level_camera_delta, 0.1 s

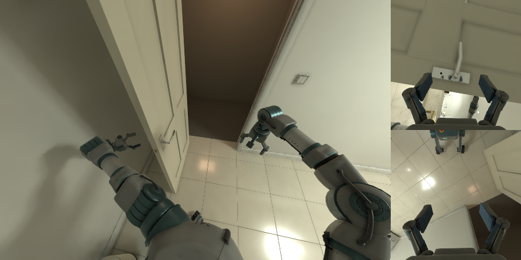R 285 557 368, 0 100 0, -76 0 65, 96. L -393 724 541, 90 3 43, -4 -99 15, 96. Base. Head 40 49. Camera 1738, 0 75 66, 100 0 0

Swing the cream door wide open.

R500500500 L470500463500483500500 B500500500
